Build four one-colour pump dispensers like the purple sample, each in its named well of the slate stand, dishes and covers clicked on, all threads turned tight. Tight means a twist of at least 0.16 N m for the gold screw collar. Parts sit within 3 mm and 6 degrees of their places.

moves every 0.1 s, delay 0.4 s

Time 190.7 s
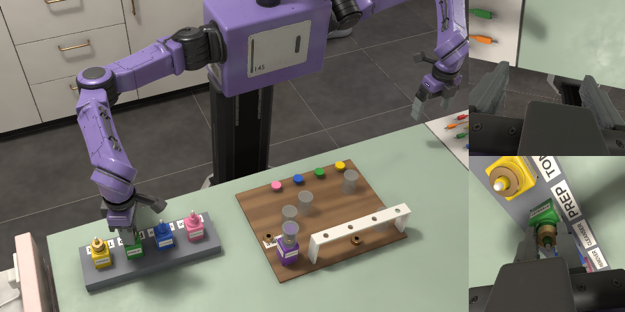C547 R437756421501600500504500600026e412710501 L637752527500600500409500458094e647691610

R500500500500496500500
R500499500500478500500
R500498500500456500500
R501498500500438500500
R501499500500430500500
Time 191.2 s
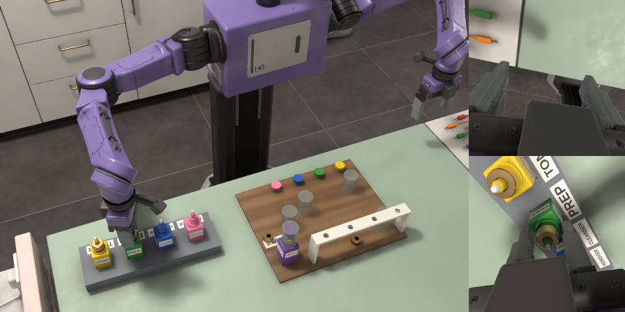C547 R437756421501600500506500600039e411710501 L637753527500600500409500458094e647691610

R500500499500427500500
R500500499500426500500
R500500500500426500500e500504498
R501500500500426500500
R500500500500426500500
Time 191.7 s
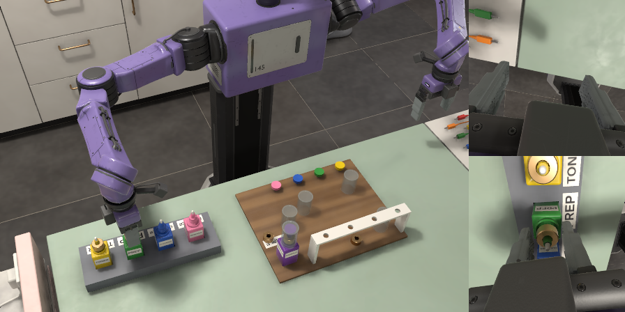C547 R437756421500600501454500589039e412710500 L637752527500600500409500458094e647691610

R500500500500426500500
R500500500500426500500
R500500500500426500500
R500500500500426500500
R500500500500426500500
